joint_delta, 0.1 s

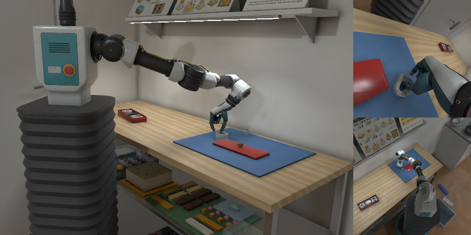R joints 7 69 54 101 -101 -118, 252 -622 54, 1 0 -100, 8 100 0, 11, tips 15 28 124, 15 65 126, 6 43 74, -10 40 66, -21 39 60. Torso joints 403. Base. Camera -1308 -559 500, 97 9 -25, 9 -100 1

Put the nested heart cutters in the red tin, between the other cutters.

R501498498498501498501t500499500i500500500m500500500r500500500l500500500 B500500500
